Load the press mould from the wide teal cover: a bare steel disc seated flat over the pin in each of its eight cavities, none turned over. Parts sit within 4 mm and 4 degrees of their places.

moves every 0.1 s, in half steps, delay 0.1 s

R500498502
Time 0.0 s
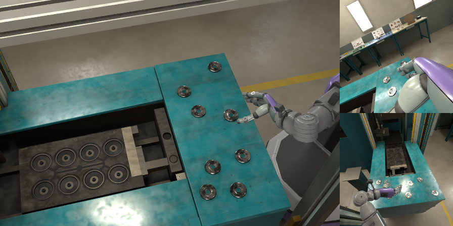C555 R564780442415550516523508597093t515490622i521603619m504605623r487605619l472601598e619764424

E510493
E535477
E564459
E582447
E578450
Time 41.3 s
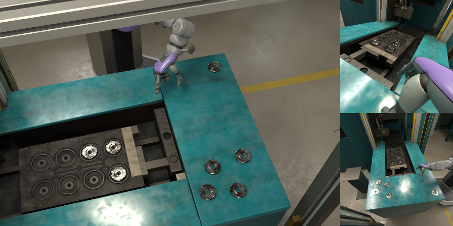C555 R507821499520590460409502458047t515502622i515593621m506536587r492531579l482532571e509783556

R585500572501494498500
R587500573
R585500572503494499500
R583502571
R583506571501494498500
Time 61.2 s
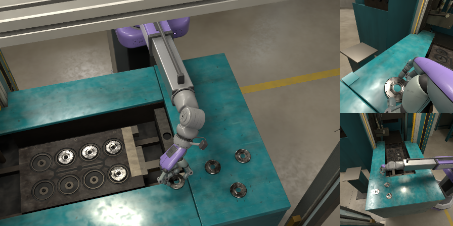C555 R505824396523588458410503457025t516515608i516578605m507533579r492530571l483531564e508784456

R382498518500514502500t501513497i502487496m500500498r500500497l501500499
R382498520500514502500
R384498520500514500500t500514496i502486495m500500498r500500497l501500499
R384498520500514500500
R384498518502514500500t500516495i503484494m500500498r500500497l501500499
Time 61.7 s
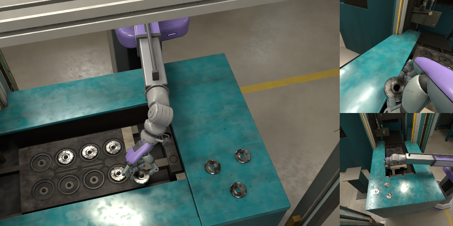C555 R475824401518588456405503468025t517516608i516578605m507533576r492530569l483531562e486784460

R384502518502514502500
R386512519500514502500t500517495i503483494m500500498r499500497l501500499
R392526520500512500500t500518494i502482493r499500497l501500499
R405544518500510500500
R424556514500508500500t500519494i503481492m500499498r500500497l501500499
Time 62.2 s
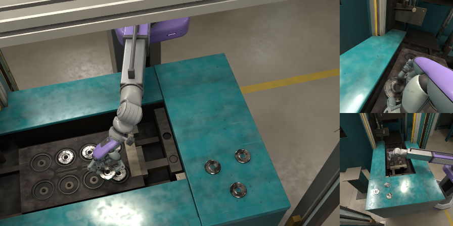C555 R447828405513588455402504478025t517516609i516578605m507533574r492529566l483531559e465789462

R451552509500506502500
R475540505t501521493i504479492m500500498l501500499
R489520504
Ri503479491m500500498r499500498
hold
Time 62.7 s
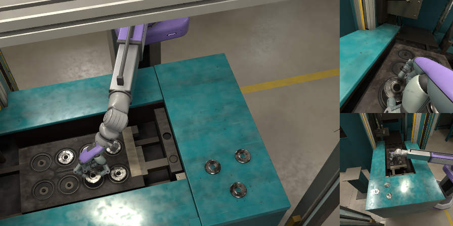C555 R437839406511588454402503482024t516516609i517578605m507533571r492529565l483531558e460797463

R502498502
hold
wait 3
R502498500
hold
hold
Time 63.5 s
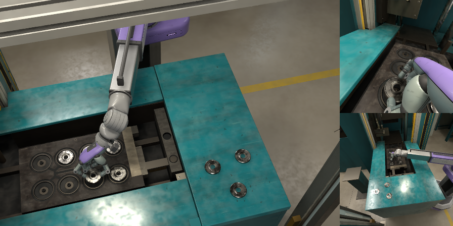C555 R438839406511588454402503482024t517516609i516578605m507533570r492529564l483531557e461797463

hold
R497506504
R495514503
R495518503
R498518502
R500518502
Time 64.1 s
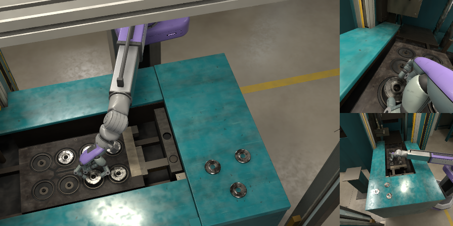C555 R437842407511588454402503482024t517516609i516578605m507533570r492529564l483531557e460800463

R500514502
R500510502
R500506502
hold
Rt499521492l501500500
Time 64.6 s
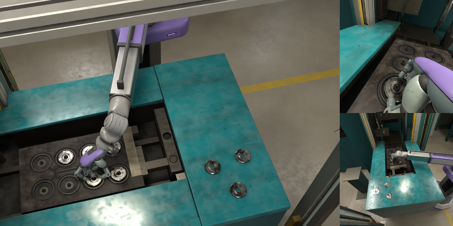C555 R437845407511588454402503482024t517516609i516578605m507533570r492529564l483531557e460802463

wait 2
R500498502t499511497i502489497r500500499
R499494504t500499500i500499500r500500501l500500501
R499484506t500499501i500501500r500500501l500500501
R498472508t500499502r499500500
R506454509t500498503i499503502m500500502r500500501l500500501
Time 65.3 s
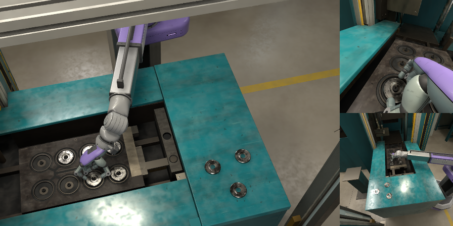C555 R437842408511588454402503482025t517515610i516578605m507533570r492529565l482531558e460800464

R517438507500498500500t499494508i499508509m500501508r500500505l500500506
R540422506500494500500t499492510i499510514m500502509r500499506l501500508
R562418506500492500500t499489509i500511513m500502509r499502508l501501505
R586430508500490500500t499492505m500503508r499502506
R602452510500488500500m500502507r500502505l500501502
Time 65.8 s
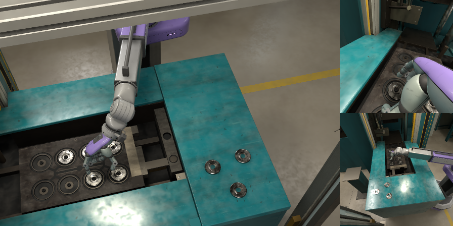C555 R449825409513588455403503477046t516503622i515592621m507535582r491530574l482531564e469785466

R610472511500486500500t500499500l500501506
R614486510500486500500r500501502
R614496512500486500500t499500500
R614498512500486498500t499500500
R614498512500486498500
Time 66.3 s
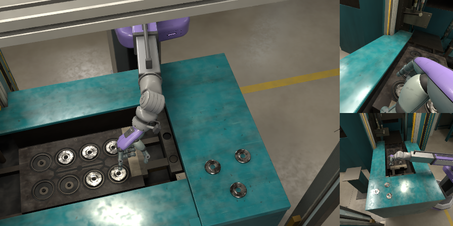C555 R479821411518588457406502466048t515502622i515593622m507536586r491532578l482532570e491782470

R616498510500486498500
R616498510500486500500
R614498512502486500500
R614498512502488498500
R614498512500488498500
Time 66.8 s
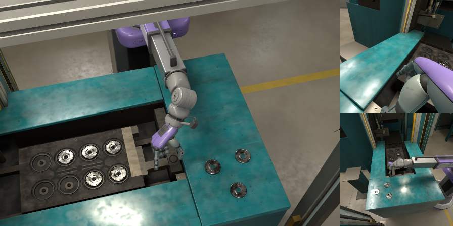C555 R512821414523589460411503454047t515502622i515593622m507536586r491532578l482532570e513781473

R616500510500486500500
R612506509500486500500
R604514510500488498500
R592522510500492498500
R566524507
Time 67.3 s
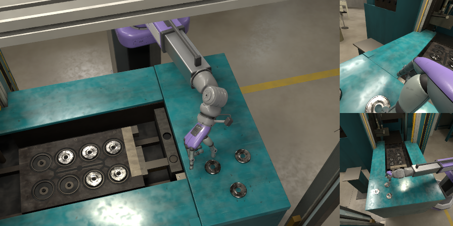C555 R537824416526589463415502447047t515502622i515593622m507536586r491532578l482532570e535784475

R542524506
R516514503
R504504503
hold
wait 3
R494496501
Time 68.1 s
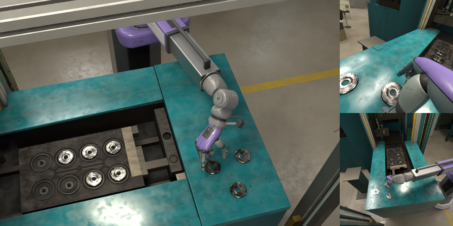C555 R543828417527589463416503446047t515502622i515593622m507536586r491532578l482532570e539787475

hold
hold
hold
R498512500t500501500i500498500
R500526498t500504498i499496497
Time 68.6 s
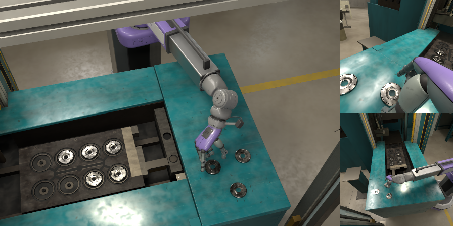C555 R542829416527589463416503446047t515502622i515592622m507536586r491532578l482532570e539787475

R501530496t500505496i500495496
R503524496i500495493
R500516498t500504494i500496493
R500512498t500503495i500496493
R501512496t499504494i501496493
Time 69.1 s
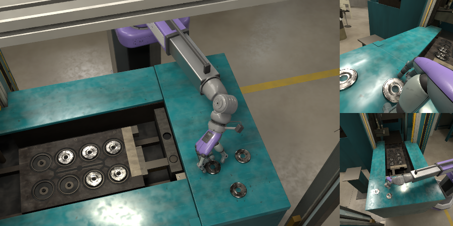C555 R543834415527589463416503446035t517509614i515583612m507536586r491532578l482532570e540792474

R501510496t499506493i501495493
R501508496t499506494i501495495
Rt499506496i501495497
Rt498503501i500496500
R498498502t499503501i500495500m500499498r500499497l500500499
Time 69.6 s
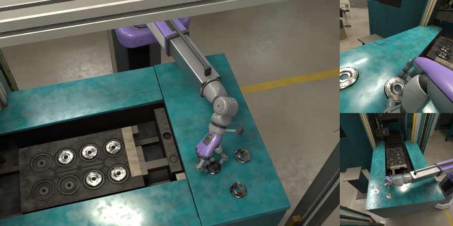C555 R544836415527589463416503446028t517515608i516579606m507536586r491532578l482532570e540794474

R498496502t499505499i500495498m500499497r500499496l501500498
R496494501m500499497
R492484500t500506498i501496498m500499497r500499497l501500499
R482472499r500499497l500500499
R462458497t501507498i501494498m500499498r500499497
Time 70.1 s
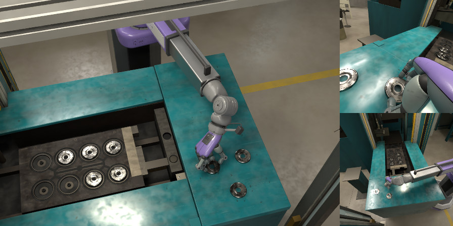C555 R542833415527589463416503446026t516516608i516578605m507535582r492530575l482532567e539791473

R440450495498504500500i501493498m500499498r500500497l501500499
R416456494500508500500t501508498i501492498r500500497l501500499
R400468491500510500500
R392482489500510500500t500510498i501490498m500500498r500499497l501500499
R390490489500512500500
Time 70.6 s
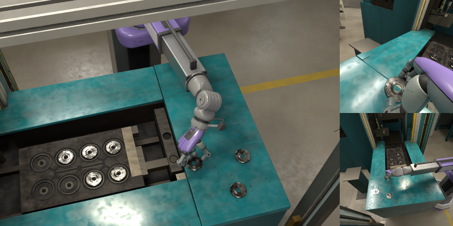C555 R521824412525589461413503451025t517516608i516578605m507534580r492530572l483531564e523784472

R388494489500512500500t500512497i501489497m500500498r500500496l501500499
R388496491500512500500i502488496m500500498r500500497l501500499
R390498491500512502500t501513497i502487496r500500497l501500499
R390498489498512502500t501514496i502486495m500499498r500500497l501500499
R388498489498512500500
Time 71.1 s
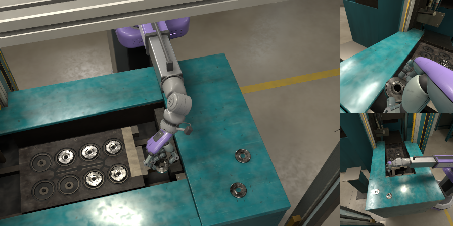C555 R490824409520589458408503461025t518516608i516578606m507533577r492530569l483531562e502784468

R390498489500512500500t500516496i502485495m500499498r500500497l501500499
R390498489500512500500
R390498489500512502500t500517495i503483494m500500498r499500497
R390498491500512502500
R390498491500512502500t501519494i503482493m500500498r499500497l500500499
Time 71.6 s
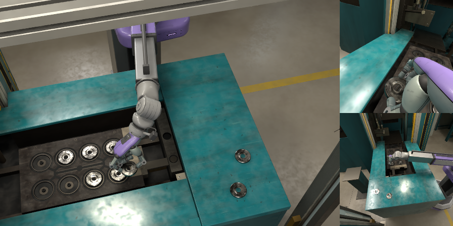C555 R465824406516589457405503470024t517516608i516578606m507533574r492529568l483531560e480784464

R390498489500512500500
R390498489500512500500t501520493i503481492m500500498r500500497l501500499
R390500489500512500500
R390504489500512502500t501521492i504479491m500500498r500500497l501500499
R394514490500512502500
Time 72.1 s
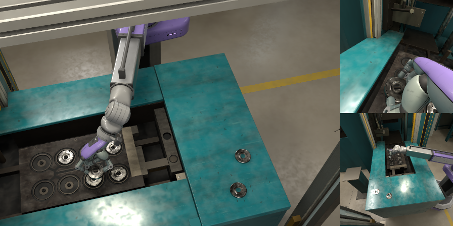C555 R437825403512589456402503480024t518517609i516578606m507533572r492529565l483531558e459784459

R400528491500512500500
R414544494498510500500
R432554495
R458550498500504502500
R478538500
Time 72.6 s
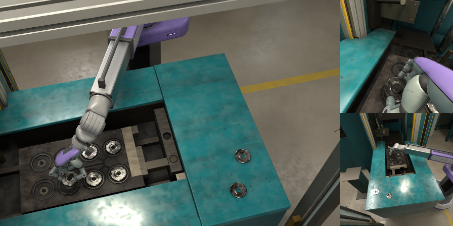C555 R417836401509589455401503486024t519517609i517578606m507533571r492529564l483531557e444794455

R492518500
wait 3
R502498502
hold
R504498503
R504498503
